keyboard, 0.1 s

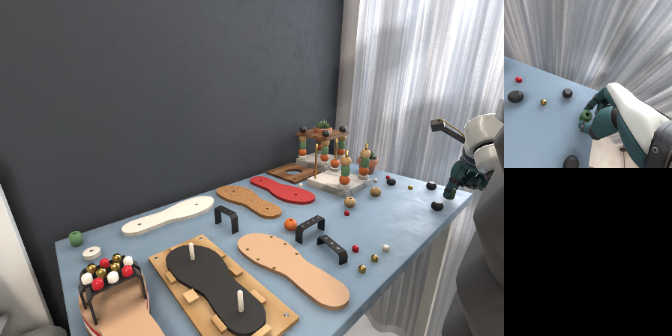R 527 318 658, -17 95 25, 83 0 56, 10, tips 15 27 124, 16 61 126, 6 44 69, -10 40 61, -21 40 56. Base. Camera 346, -1 33 94, 100 4 0

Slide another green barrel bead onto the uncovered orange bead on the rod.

> a6 r15 w4 x10 thumb 0 -3 1 index 0 2 1 middle 0 0 -1 little -1 0 -1
